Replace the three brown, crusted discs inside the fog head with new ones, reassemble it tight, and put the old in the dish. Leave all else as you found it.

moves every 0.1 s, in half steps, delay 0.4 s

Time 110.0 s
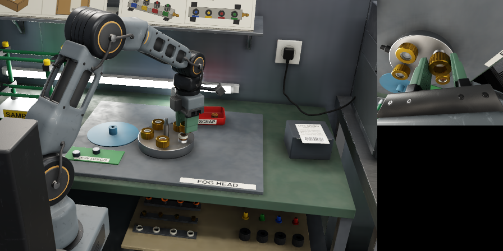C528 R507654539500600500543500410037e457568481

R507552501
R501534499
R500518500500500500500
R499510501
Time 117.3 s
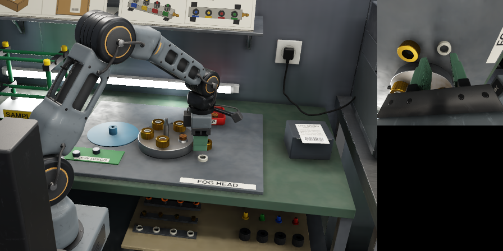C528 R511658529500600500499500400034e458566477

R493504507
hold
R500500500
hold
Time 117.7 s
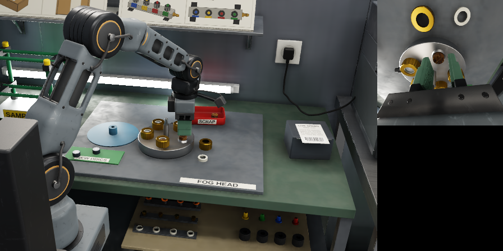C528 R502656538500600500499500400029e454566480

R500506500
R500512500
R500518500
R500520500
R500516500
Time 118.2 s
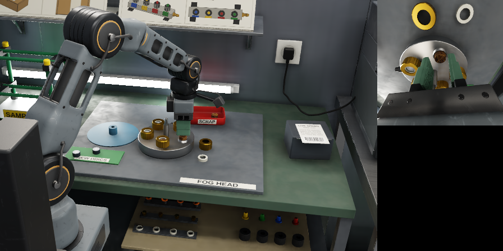C528 R502656538500600500499500400029e454566480

R500510500
R500506500
hold
hold
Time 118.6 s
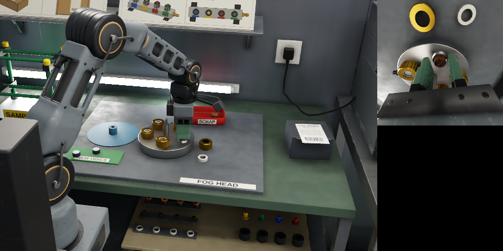C528 R502660538500600500499500400029e455567481

R500500500500500500485
hold
hold
hold
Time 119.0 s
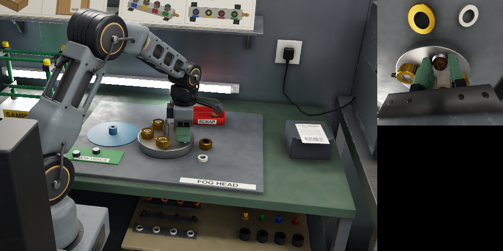C528 R502661538500600500499500400029e455568482

hold
hold
hold
hold
R500484500
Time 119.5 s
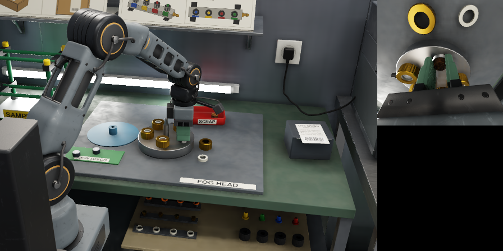C528 R502661538500600500499500400020e456568482

R502470504501500499500
R508464521505500497500
R517468544507500495500
R527482575512500492500
R539494598518500489500
R544500608519500487500
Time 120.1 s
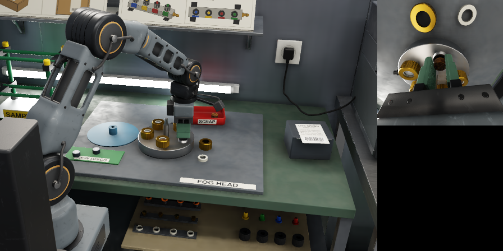C528 R502657539501600501499501400020e454567481

R544500613520500486500
R544498616522500484500
R544500613520500486500
R537510594518500489500
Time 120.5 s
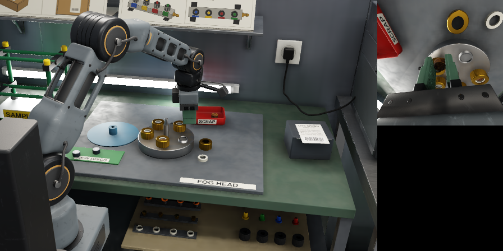C528 R509653557507599511499511401020e458574489

R529520573515500492500
R517524544511500494500
R508526521
R503516505
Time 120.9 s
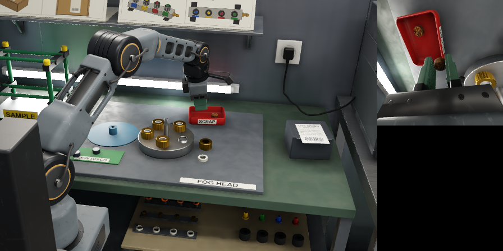C528 R518654581516596524501524403020e464589501

hold
hold
hold
R500514500
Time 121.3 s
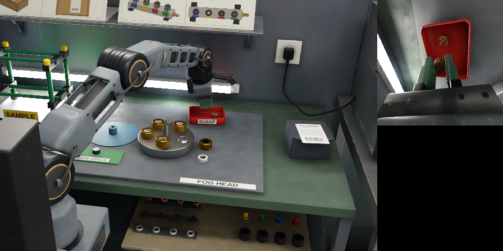C528 R521659589520593530502530405020e465596505

R500526500
R500534500
R500532500
R500526500
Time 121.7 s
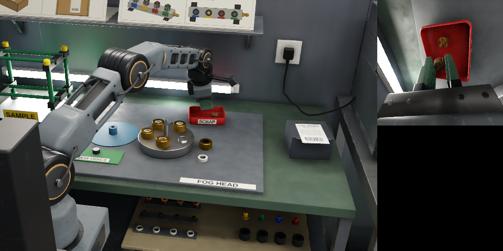C528 R521660589520593530502530405020e465596505

R500516500500500500510
hold
hold
hold
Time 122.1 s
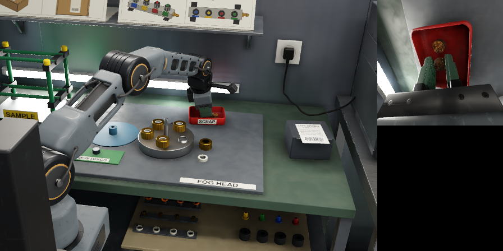C528 R521667589520593530502530405020e466599506

hold
hold
hold
hold
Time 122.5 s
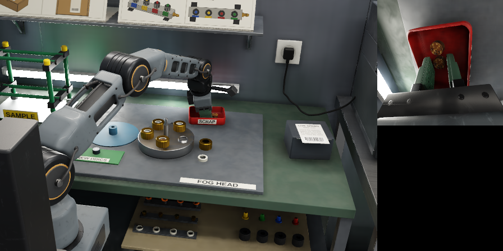C528 R521667589520593530502530405030e466599506

R500484500
R496466496
R481444486499500501500
R460436473496500502500
R436450454493500505500
R417474440489500506500
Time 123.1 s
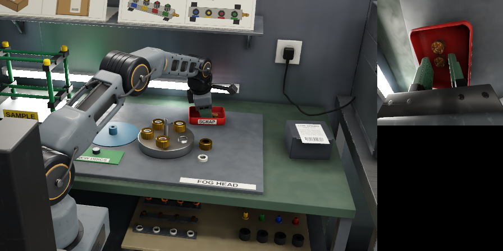C528 R521664589520593530502530405030e465597505

R405492432489500506500
R402500430489500506500
R401502428489500509500
R401502428489500509500
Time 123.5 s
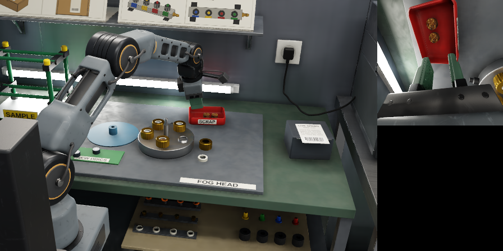C528 R508654579517595526501526403030e457580497

R401502428488500508500
R401502428488500508500
R402504430488500508500
R403504428488500508500
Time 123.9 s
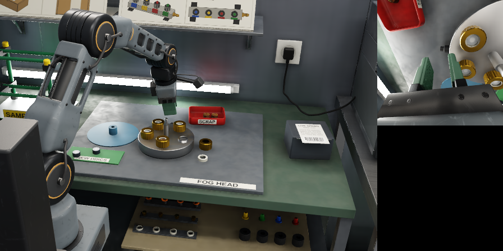C528 R486653564512598519500519402030e446567486

R401506428488500508500
R402512430488500508500
R405530432489500509500
R415546439489500509500
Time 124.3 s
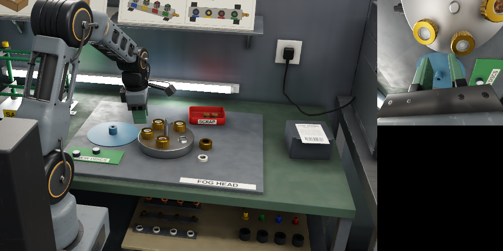C528 R465654548507599510499510401030e437559475

R435544453492500506500
R459532471495498503500
R482516487
R496506496499500501500
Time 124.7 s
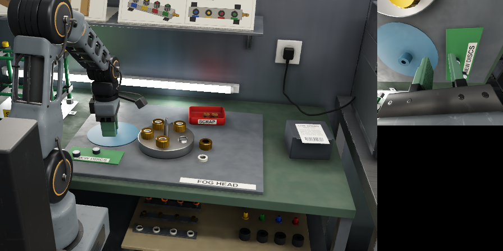C528 R445659533502600503498503400030e431556467

hold
hold
R499508501
R499516501
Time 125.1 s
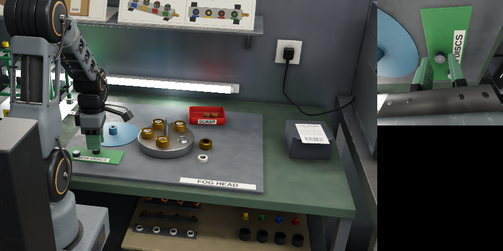C528 R439664529500600500499500400030e430556468

R500518500
R500516500
R500514500
R500510500
hold
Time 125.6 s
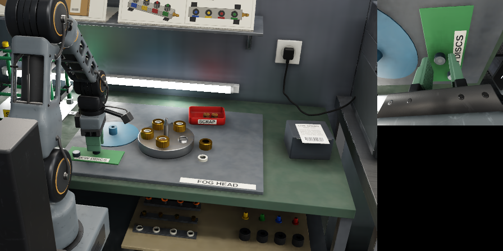C528 R439666529500600500499500400030e430556470

hold
R500500500500500500484
hold
hold
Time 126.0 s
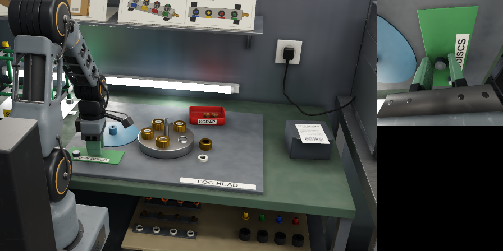C528 R439669529500600500499500400030e430557471

hold
hold
hold
hold
hold
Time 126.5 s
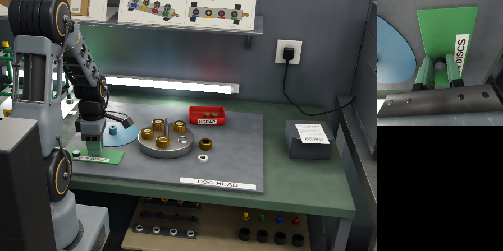C528 R439669529500600500499500400021e430557471

R517484499
R538466496
R568446493
R593438494
R610452499
R618476505
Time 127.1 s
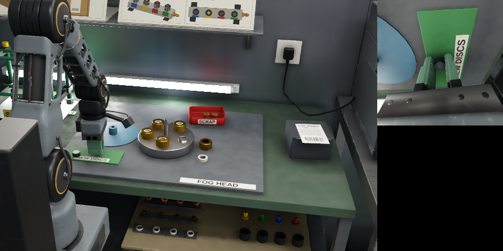C528 R442666529500600500499500400020e431556469

R620492512
R617498518
R616500525
R612502530
